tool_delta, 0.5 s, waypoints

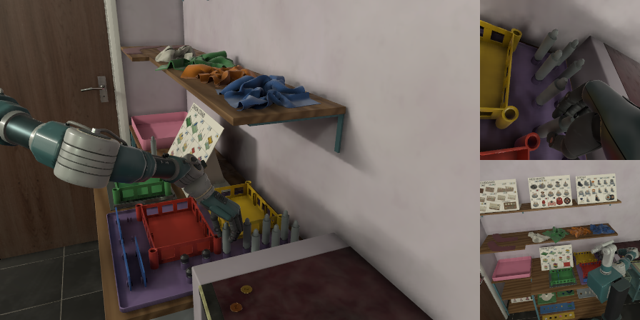R -30 594 891, 1 100 1, 99 -1 -14, 18, tips 15 28 124, 21 62 125, 4 60 126, -13 62 121, -28 64 109. Base. Camera 679, 0 38 92, 100 -1 0

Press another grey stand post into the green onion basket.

R500500458500500500483t501511497i499495499m500495498r500493500l500492500 B500500500
